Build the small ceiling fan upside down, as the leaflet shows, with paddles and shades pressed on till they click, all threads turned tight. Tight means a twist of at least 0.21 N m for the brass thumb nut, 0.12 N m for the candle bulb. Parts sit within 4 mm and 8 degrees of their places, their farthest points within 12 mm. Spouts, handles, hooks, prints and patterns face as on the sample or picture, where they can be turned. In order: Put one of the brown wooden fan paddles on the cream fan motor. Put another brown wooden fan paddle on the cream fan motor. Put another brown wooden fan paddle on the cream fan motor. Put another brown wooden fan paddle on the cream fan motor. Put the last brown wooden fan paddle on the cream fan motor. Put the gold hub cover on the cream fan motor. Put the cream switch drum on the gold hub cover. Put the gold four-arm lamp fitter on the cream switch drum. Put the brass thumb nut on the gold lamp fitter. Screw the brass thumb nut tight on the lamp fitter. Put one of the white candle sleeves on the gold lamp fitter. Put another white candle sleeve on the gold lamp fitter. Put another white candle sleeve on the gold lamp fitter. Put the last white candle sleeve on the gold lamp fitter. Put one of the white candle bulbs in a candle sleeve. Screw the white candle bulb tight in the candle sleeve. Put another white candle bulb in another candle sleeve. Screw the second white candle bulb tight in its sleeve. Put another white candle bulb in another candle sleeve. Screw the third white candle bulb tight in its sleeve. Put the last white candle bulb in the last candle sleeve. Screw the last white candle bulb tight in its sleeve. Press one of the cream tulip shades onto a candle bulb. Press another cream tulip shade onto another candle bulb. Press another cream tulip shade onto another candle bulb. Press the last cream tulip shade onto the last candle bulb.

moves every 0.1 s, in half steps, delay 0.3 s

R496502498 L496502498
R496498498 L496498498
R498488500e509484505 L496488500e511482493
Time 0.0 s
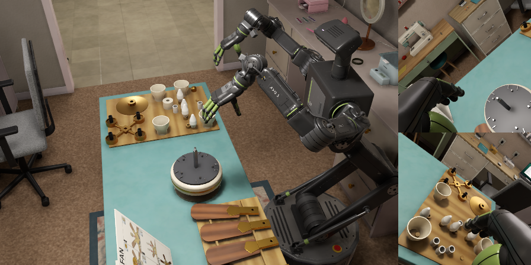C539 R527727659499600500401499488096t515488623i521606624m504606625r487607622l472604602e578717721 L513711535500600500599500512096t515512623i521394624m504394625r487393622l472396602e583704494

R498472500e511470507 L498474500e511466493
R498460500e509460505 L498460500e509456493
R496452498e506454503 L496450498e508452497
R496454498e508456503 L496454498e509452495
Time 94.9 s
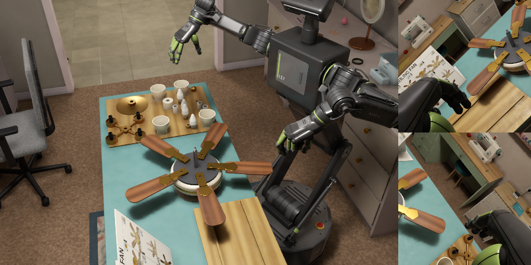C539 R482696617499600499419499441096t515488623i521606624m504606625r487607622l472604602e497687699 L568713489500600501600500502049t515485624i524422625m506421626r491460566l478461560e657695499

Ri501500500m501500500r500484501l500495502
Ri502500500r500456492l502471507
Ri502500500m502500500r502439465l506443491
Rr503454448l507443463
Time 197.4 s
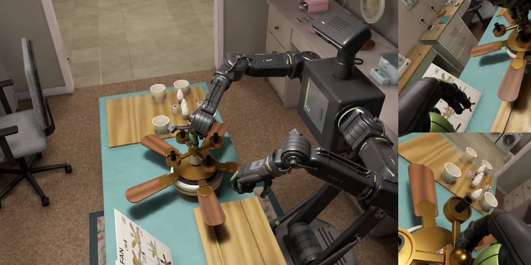C539 R487752541499600500483500599021t512527624i524563625m507563625r490543556l478542551e522691582 L531713447500600501592500461049t515485624i524422625m506421626r491460566l478461560e616694419

R494502499500486498500t500497500i500503500m500503500
R494504499500476498500t500496499i500506500m500505500r500500501
R496504500498442498500t502493500i500510500m500510500r500498503l500500503e497462546
R496502500500410498500t503495500i500507500m500508500r500498506l501498505
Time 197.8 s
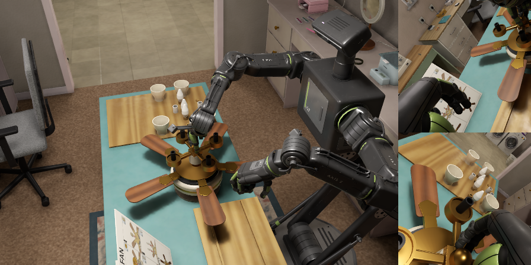C539 R487752542499600500477500597026t512524624i524564625m507565625r490543556l478542551e522691583 L530714447500600501592500461049t515485624i524422625m506421626r491460566l478461560e616694419

R498502500500398498500t503498500m500504500r500499504l501497504
R500504500500396498500t501501500l501498504
R498504500500396500500r500500502e502474593
R498502498498396500500t500501500
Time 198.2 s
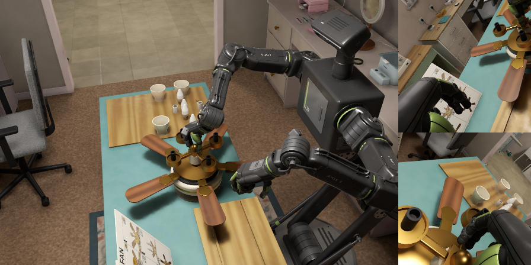C539 R486752541499600500428500569040t514519624i524573625m507574625r490540561l479540556e521685595 L530714447500600501592500461049t515485624i524422625m506421626r491460566l478461560e616694419

R498504498498396498500r500500502l500500502e509490598
R498504500500396498500r500500502
R498504500500398500500r500500502
R498504500498402500500r500500502e516502568
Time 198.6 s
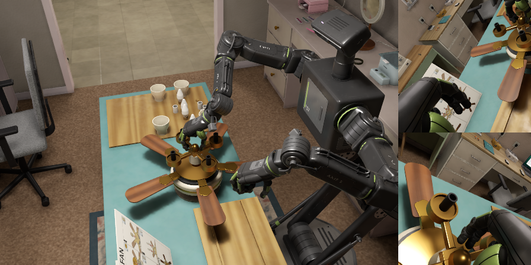C539 R487752541500600499400500497039t515520624i524573625m507574625r490541563l479539558e522683614 L530714447500600501592500461049t515485624i524422625m506421626r491460566l478461560e616694419

R496504500498414498500
R494502499498428498500
R494504499500432500500
R494504501500432500500
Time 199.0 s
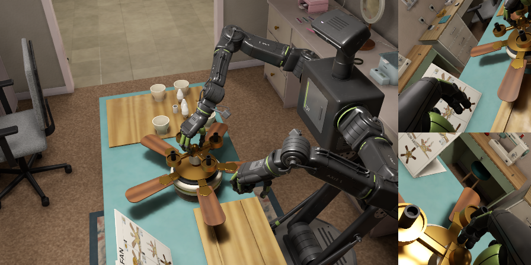C539 R487752541500600500427500432039t515520624i524573625m507574625r490540566l479539559e524685627 L530714447500600501592500461049t515485624i524422625m506421626r491460566l478461560e616694419

R496504502500432500500e496556518
R496504504500430500500
R496504504500424500500
R496502500500414500500
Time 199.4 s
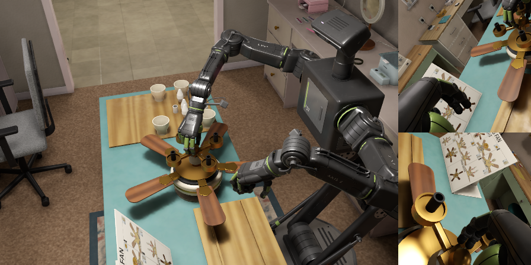C539 R487751540500600500463500407039t515520624i524573625m507574625r490541566l479539559e523691630 L530714447500600501592500461049t515485624i524422625m506421626r491460566l478461560e616694419

R496504500500406500500e484522442
R494504499500400500500
R494502501500396500500
R492504501502394502500
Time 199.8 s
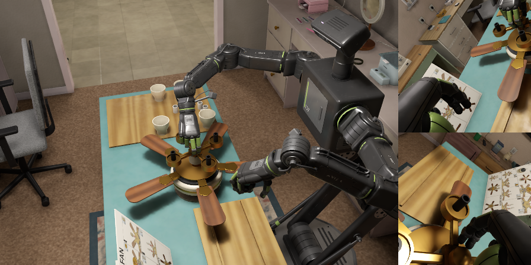C539 R487751541500600500522500402039t515520624i524573625m507574625r490541566l479539559e520703625 L530714447500600501592500461049t515485624i524422625m506421626r491460566l478461560e616694419

R492504499502418502500
R492502499502460500500
hold
hold
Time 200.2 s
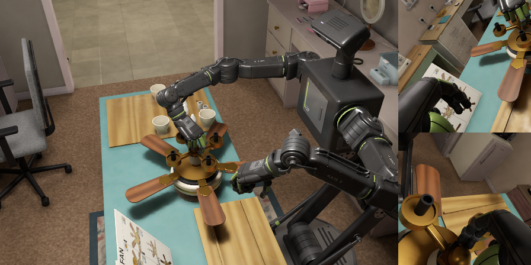C539 R487752540500600500585500448039t515520624i524573625m507574625r490541566l479539559e518706596 L530714447500600501592500461049t515485624i524422625m506421626r491460566l478461560e616694419

hold
R490504499500500500500
Rt500505500i500495500m500495500
R494504497500504500500
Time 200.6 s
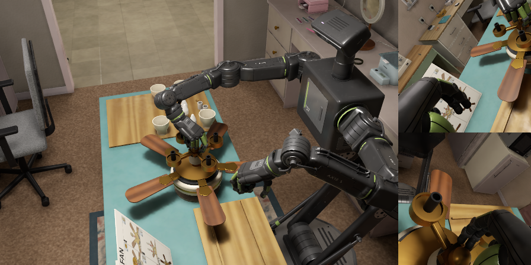C539 R487751541500600500588500452039t515520624i524573625m507574625r490541566l479539559e518706594 L530713447500600501592500461049t515485624i524422625m506421626r491460566l478461560e616694419

R494506499500506500500i500495500m500495500e494492536
R494506501500506500500t500504500i500494500m500495500
Rt500499500i500495500m500495500
R492504499500502500500i500494500m500495500
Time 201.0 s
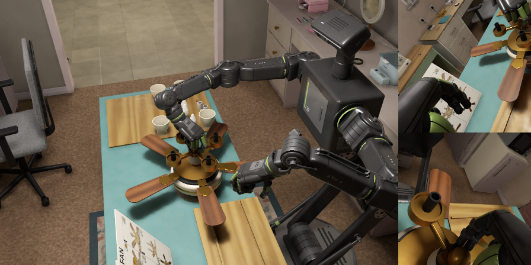C539 R487752541499600500587501450031t515524624i524569625m507569625r490541566l479539559e518706594 L530714447500600501592500461049t515485624i524422625m506421626r491460566l478461560e616694419

R492504499500502500500i500499500m500494500
R492504501500504500500t502515497i499493498m499494497r500500499l500500499
R490504501500506500500t503530491i497486495m499488494r500500497l501500497
R490504501500514500500t505541483i497481492m499482490
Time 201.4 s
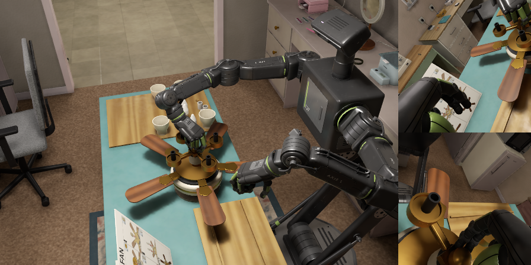C539 R488752541499600500586501448026t514523624i524564626m507564626r490541566l479539559e518706596 L531714447500600501592500461049t515485624i524422625m506421626r491460566l478461560e616694419

R492504499500528500500t504538484i497480492r500500497l501501497
R494504499500560500500t505538483i496479491m498480490r500500497e499496599
R494504501500592500500i495480492l500500498
R494504501498606500500r500500497l500500498e514480628
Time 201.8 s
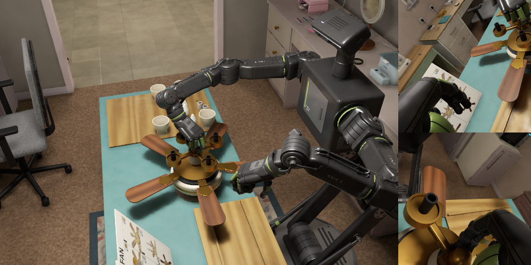C539 R487752541499600500581501441021t514527624i525562625m507563625r490540563l479539557e518706598 L530714447500600501592500461049t515485624i524422625m506421626r491460566l478461560e616694419

R492504499498606500500i497479491m502482491l500500498
R492504499498596500500i498478491m503483492r500501497l500501498e523448583
R492502499498584500500e523436561
R494502499498576500500e520432536
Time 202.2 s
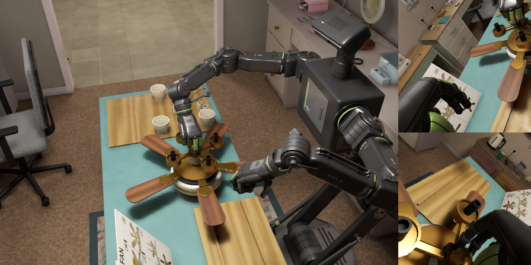C539 R487752541500600501518501402020t514527624i523563625m503561624r490540559l479540554e520703623 L531714447500600501592500461049t515485624i524422625m506421626r491460566l478461560e616694419

R496504500498572500500t506538483m500482491r499501498l500501499
R496502500500568500500
R496504500500568498500e510454499
R494504501500574498500e500492496
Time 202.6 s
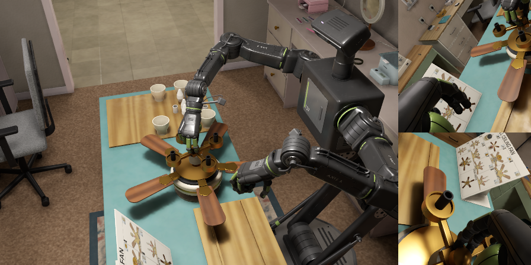C539 R487752541500600500460500408019t512527624i526561625m506562625r490541557l479541552e523691630 L530714447500600501592500461049t515485624i524422625m506421626r491460566l478461560e616694419

R494502501500578500500t512538483i494482492m498480490r500501499l500500499e493516491
R492502503500580500500t515538483
R492502503500576500500
R494502503500570500500t517538483
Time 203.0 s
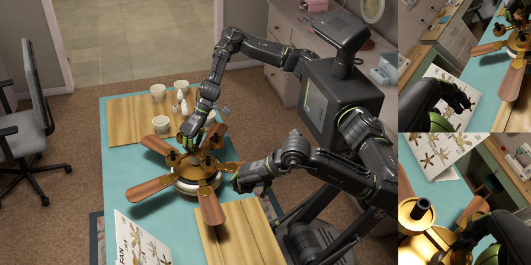C539 R487752541500600500419500441018t506528623i526559625m507564625r490542556l478542551e523689627 L531714447500600501592500461049t515485624i524422625m506421626r491460566l478461560e616694419

R493502505500570500500
R493502505500570498500e496482447
R493502505500570498500t519538482
R495502506500560500500
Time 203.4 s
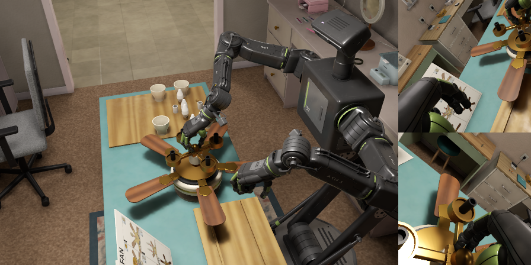C539 R487752540499600499401499490019t506528623i525560625m506564625r490543555l478542551e520689618 L530714447500600501592500461049t515485624i524422625m506421626r491460566l478461560e616694419

R497502506500534500500t522539482i496482492
hold
Rt524539481m498478489
hold
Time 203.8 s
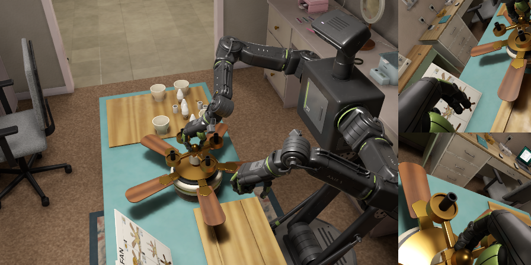C539 R487752540499600499404499527018t504529623i525559624m507564625r490543555l478542550e520688609 L530714447500600501592500461049t515485624i524422625m506421626r491460566l478461560e616694419

Rt516525492i496489495m500487494
R494500501t500504499i498497499m503498499
R494500501t497498500i499500500m503504501
R494498501500502498500t498496500i499502500m501505501
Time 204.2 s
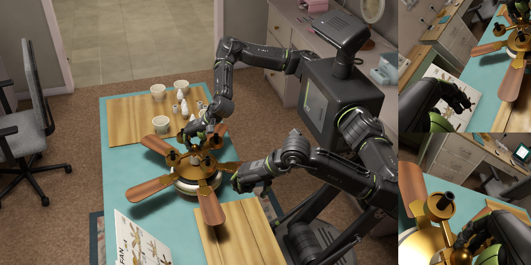C539 R487752541499600499404499528017t507529623i527560625m503562625r490543555l478542550e520688608 L531713447500600501592500461049t515485624i524422625m506421626r491460566l478461560e616694419

R498490502t501494499i500507499m501510500r500499502l500499501
R499472508t506491501i500514500m501510500l501497503
R499458524t508494501i499511501m500506500r500500505l500499504
R500452554t507498501i498506501r500499504l501499503e517460560
